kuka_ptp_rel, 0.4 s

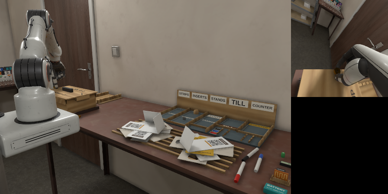R joints -55 46 72 1 29 -19, 493 670 148, 0 1 -100, 50 87 1, 7, tips 14 47 177, 28 87 179, 9 64 98, -14 59 87, -31 58 79. Torso joints 580. Base. Camera -315 -903 470, 73 63 -25, 65 -76 -2

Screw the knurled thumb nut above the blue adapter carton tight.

GRIP(10.0)
SET_thumb({thumb_x 0.4, thumb_y -13.4, thumb_z 2.3})
SET_index({index_x -3.8, index_y 12.6, index_z 2.8})
